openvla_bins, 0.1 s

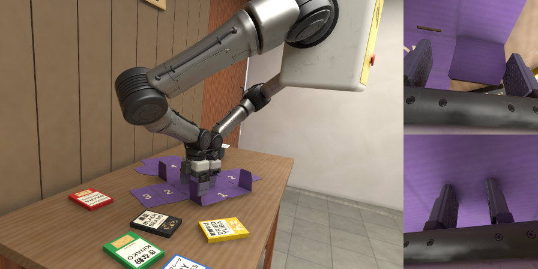R 23 196 1059, -8 98 21, -60 -21 77, 40. L -28 181 896, -7 98 21, 59 21 -78, 94. Base. Camera 424, 8 -98 -21

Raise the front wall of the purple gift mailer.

128 128 128 128 128 128 109 125 121 131 128 128 128 254 128 128 128
